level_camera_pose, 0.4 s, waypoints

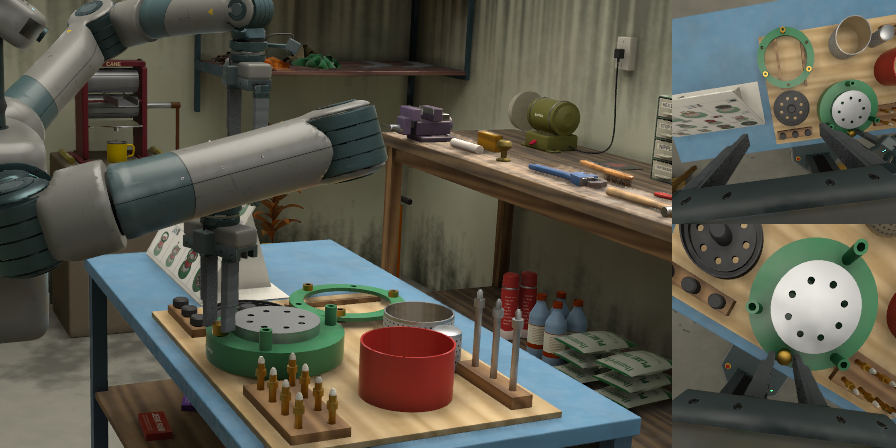R -171 559 1709, 1 100 0, 74 0 -67, 33. L -155 321 2000, 0 100 0, 40 0 -92, 128. Base. Camera 646, 1 22 98, 100 -4 0
R457640677501600500574500433033 L461580750500600500540500408128 B500500500

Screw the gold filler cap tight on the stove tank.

R457640677500600500575500434022
